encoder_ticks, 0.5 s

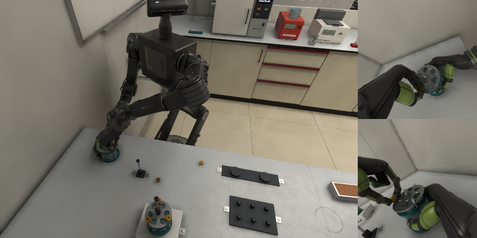R joints 14 8 -40 93 -4 -22 89, 514 87 36, 30 88 -37, 95 -27 14, 72, tips 16 9 124, 21 103 125, 4 90 126, -13 92 122, -27 93 108. L joints 111 39 -130 108 65 -32 54, 507 125 101, 0 0 -100, -85 52 0, 10, tips 16 -33 124, 24 -59 125, 6 -58 124, -10 -41 57, -21 -41 52. Torso joints 450. Base. Camera 726 740 824, -54 -49 -69, -68 73 1
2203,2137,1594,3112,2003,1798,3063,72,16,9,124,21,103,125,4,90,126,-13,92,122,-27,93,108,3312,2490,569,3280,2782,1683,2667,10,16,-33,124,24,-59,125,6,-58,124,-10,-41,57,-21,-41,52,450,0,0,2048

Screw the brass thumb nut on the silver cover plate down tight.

2203,2137,1593,3110,1998,1801,3060,57,12,35,121,22,92,128,4,82,125,-12,89,123,-27,93,108,3234,2530,664,3170,3244,1704,1915,0,14,-45,120,23,-54,123,6,-53,123,-11,-42,56,-22,-42,51,451,0,0,2048
